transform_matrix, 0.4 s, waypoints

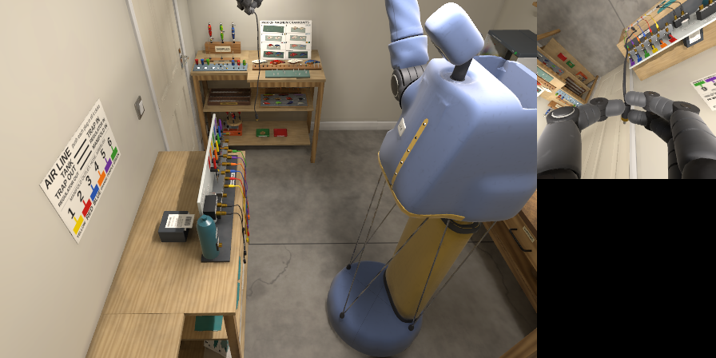R 689 -413 1665, 32 -27 -91, 63 77 0, 1, tips 0 -14 160, 15 7 161, -15 13 162. Base. Camera 692 946 2076, -4 -73 -69, -100 5 0
matrix: -0.703 0.632 0.325 0.689 0.574 0.775 -0.265 -0.413 -0.420 0.000 -0.908 1.665; gripper: 0.001; thumb: 0.000 -0.014 0.160; index: 0.015 0.007 0.161; middle: -0.015 0.013 0.162
base: 0.000 0.000 0.000

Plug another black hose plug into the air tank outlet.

matrix: -0.704 0.632 0.324 0.691 0.574 0.775 -0.266 -0.415 -0.419 -0.001 -0.908 1.665; gripper: 0.000; thumb: 0.000 0.001 0.150; index: 0.015 -0.005 0.154; middle: -0.015 -0.001 0.154
base: -0.002 0.037 -0.039
